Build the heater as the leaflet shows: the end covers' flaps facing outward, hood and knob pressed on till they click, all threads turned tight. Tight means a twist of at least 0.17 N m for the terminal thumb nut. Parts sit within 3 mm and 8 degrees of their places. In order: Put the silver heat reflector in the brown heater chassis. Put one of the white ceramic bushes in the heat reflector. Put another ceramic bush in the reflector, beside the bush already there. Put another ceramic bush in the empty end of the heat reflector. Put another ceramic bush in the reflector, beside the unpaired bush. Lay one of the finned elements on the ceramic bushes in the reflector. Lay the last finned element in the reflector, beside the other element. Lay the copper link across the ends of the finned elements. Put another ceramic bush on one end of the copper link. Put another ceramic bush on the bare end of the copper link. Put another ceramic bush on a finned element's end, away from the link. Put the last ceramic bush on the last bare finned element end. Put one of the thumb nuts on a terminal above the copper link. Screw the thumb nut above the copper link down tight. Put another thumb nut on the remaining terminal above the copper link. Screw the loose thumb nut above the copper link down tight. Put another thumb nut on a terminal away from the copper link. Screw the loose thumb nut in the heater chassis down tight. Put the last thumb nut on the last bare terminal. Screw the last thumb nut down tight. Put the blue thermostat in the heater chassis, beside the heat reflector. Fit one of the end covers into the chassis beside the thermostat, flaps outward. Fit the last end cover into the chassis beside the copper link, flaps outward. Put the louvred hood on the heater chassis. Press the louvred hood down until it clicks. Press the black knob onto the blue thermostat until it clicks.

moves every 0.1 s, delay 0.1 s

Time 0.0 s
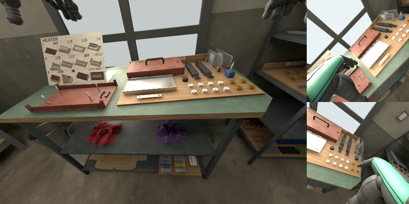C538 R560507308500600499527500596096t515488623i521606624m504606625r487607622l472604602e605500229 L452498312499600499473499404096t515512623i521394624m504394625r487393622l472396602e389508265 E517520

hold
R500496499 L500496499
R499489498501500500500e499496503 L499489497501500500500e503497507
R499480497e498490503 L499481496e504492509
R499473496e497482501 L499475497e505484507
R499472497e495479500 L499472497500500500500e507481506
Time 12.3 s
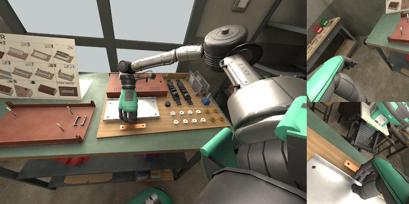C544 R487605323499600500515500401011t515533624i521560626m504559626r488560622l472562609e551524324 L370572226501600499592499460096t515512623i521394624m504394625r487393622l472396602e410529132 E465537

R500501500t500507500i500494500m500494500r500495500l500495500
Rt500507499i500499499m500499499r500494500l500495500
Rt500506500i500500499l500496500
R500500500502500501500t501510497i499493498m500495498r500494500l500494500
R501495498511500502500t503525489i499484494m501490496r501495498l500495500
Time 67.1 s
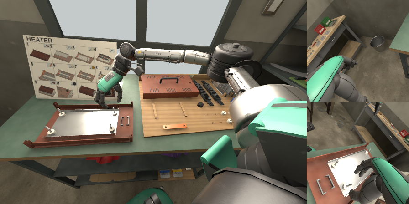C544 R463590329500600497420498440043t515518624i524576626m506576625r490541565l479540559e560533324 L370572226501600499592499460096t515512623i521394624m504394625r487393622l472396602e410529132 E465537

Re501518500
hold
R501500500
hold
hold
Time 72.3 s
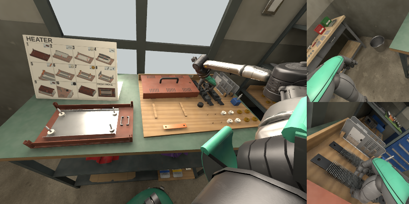C544 R591605386501600500599499515031t515523624i524568625m506569625r490541561l479540556e597535306 L370572226501600499592499460096t515512623i521394624m504394625r487393622l472396602e410529132 E465537

R500467500
R493455496r500501497l500501498
R481450489500498500500
R466455482500495500500
R452465475500493500500t502521494r500501498l500501498
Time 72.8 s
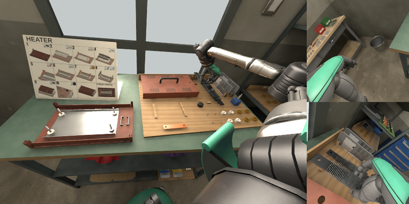C544 R586585384501600501598499517031t515523624i524568625m506569624r490541558l479540553e600534303 L370572226501600499592499460096t515512623i521394624m504394625r487393622l472396602e410529132 E465537

R443476470500490500500
R438484468499487500500
R437491467499484500500
R437494467499482500500
R437497466499480501500
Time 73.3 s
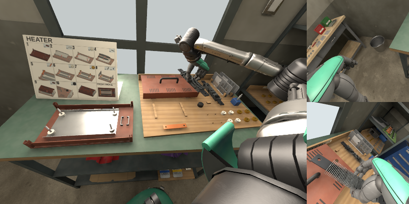C544 R556576368501600502592498539030t515523624i524569625m506569625r490542556l478541551e599532304 L370572226501600498592499460096t515512623i521394624m504394625r487393622l472396602e410529132 E465537

R436498466499479501500e483487514
R436499466499477500500e479484516 Le500500500
R437499466499476500500e475484517
R437501466499476501500e471485517
R436498467499475501500e466485518
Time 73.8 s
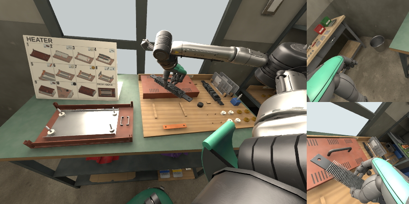C544 R524575351501600501570498571030t515523624i524569625m506569625r490542556l478541551e590526311 L370572226501600498592499460096t515512623i521394624m504394625r487393622l472396602e410529132 E465537

R436499466499475500500e462485518
R436500465499475501500e458485516
R437500466499476501500e455484513
R437500466499477501500
R436500466499478500500
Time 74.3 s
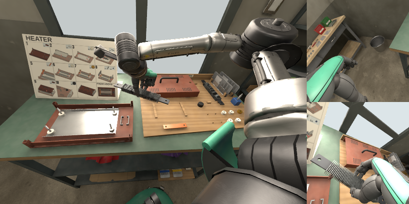C544 R494575335500600501537499593030t515523624i524569625m506569625r490542556l478541551e569517319 L371572226501600498592499460096t515512623i521394624m504394625r487393622l472396602e410529132 E465537

R436500465499479501500
R437502465499481501500
R437504466499483501500
R437509467499485501500
R439515467499488501500
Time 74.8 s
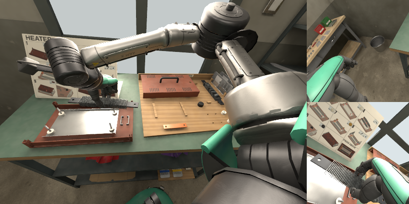C544 R458576316501600500500500600030t515523624i524569625m506569625r490542556l478541551e540514321 L371571226501600498592499460096t515512623i521394624m504394625r487393622l472396602e410529132 E465537

R447524470500492501500
R459534477500495501500
R474535486500497501500
R489526493
R498514498
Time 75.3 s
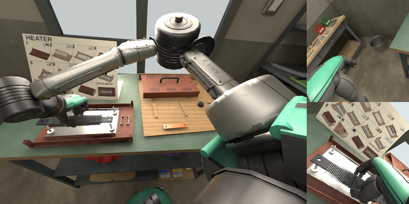C544 R438589305501600500489500599030t515523624i524569625m506569625r490542556l478541551e516520316 L371572226501600498592499460096t515512623i521394624m504394625r487393622l472396602e411529132 E465537

hold
R500501499
hold
hold
hold
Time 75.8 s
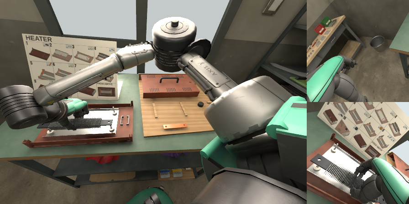C544 R437593304500600500489500599030t515523624i524569625m506569625r490542556l478541551e514522316 L371572226501600499592499460096t515512623i521394624m504394625r487393622l472396602e411529132 E465537

R501499500
R502499501
R502500501
R501501501
R501503500
R501503499
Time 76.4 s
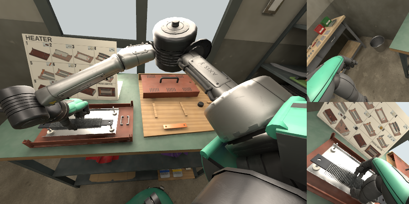C544 R437594304500600500488500599030t515523624i524569625m506569625r490542556l478541551e515522316 L371571226501600499592499460096t515512623i521394624m504394625r487393622l472396602e410529132 E465537

R500502499
R500501500
R500501501
R500501500
R500501499
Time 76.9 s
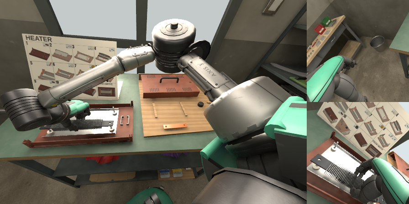C544 R438595304500600500489500599030t515523624i524569625m506569625r490542556l478541551e515523316 L371572226501600499592499460096t515512623i521394624m504394625r487393622l472396602e410529132 E465537

R501503499
R501504500
hold
hold
hold
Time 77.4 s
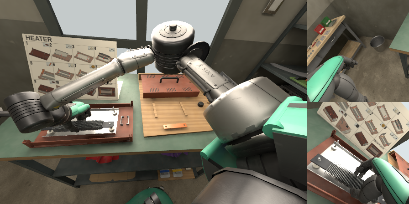C544 R438597304500600500489500599030t515523624i524569625m506569625r490542556l478541551e514524316 L371572226501600499592499460096t515512623i521394624m504394625r487393622l472396602e410529132 E465537

R500504499t501521495i499489498m499491498r499501500
R500510499501500501500
R500513499502500501500
R500512499503500501500t501516496i499491498m500493498
R500508499t500505499i500497499m500498499
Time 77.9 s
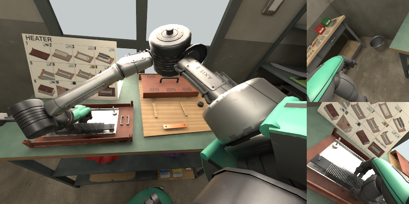C544 R438601304499600501489499599031t515523624i524569626m506569625r490543556l478541551e513526316 L371572226501600499592499460096t515512623i521394624m504394625r487393622l472396602e410529132 E465537

R501505500t500499500i500501500m500501500
Rt500499500i500501500
Rt500498500i500502500m500502500
Rt500498500i500502500m500502500
Rt500496500i500504500m500504500
hold
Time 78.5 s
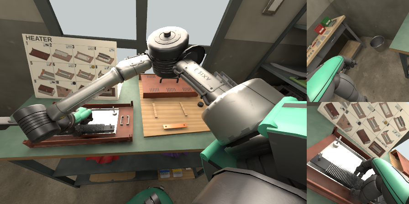C544 R437603304498600503489497599036t515521624i524571626m506572626r490543556l478541551e513527315 L371572226501600499592499460096t515512623i521394624m504394625r487393622l472396602e410529132 E465537

Rt500496500
R500493499t500499500i500502500r500499501l500500501
R500482499t500501500r501498503l500500503
R508472504t500501500m500501500r500498506l500499503
R524466512500501499500r500499506l501498506
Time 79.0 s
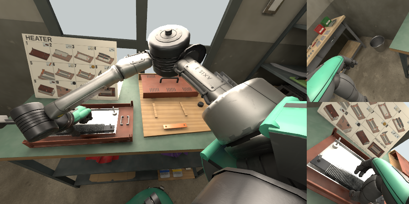C544 R438600304498600503489497599043t515517624i524575626m506575626r490542557l478541552e513525315 L371572226501600499592499460096t515512623i521394624m504394625r487393622l472396602e410529132 E465537

R541469520500504499500i499500499r500500503l501499503
R553479526500506500500r500500502l500500503e553483514
R560490530500509499500r500500502l500500502
R562496531500512499500l500499503
R563499530501515498500r500500502l501499502
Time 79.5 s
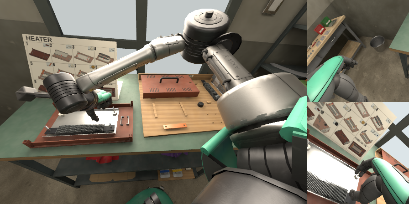C544 R459588315499600503497497600043t515518624i523576625m506576626r490541563l478540557e535517322 L370572226501600499592499460096t515512623i521394624m504394625r487393622l472396602e410529132 E465537

R563500530501516498500r500500502
R562501531501517498500
R562501531501519498500
R563500530501521498500e550507488
R563500530501522498500e548507485
